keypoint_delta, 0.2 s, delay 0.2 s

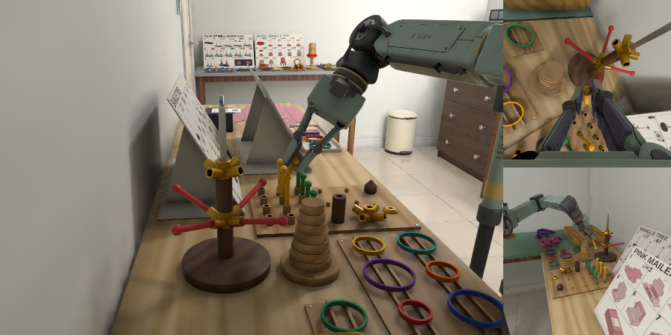R 78 227 672, -56 78 -27, -81 -46 35, 14. Base. Camera 399, 0 34 94, 100 0 0

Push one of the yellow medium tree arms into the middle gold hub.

R498484450484496526507505505
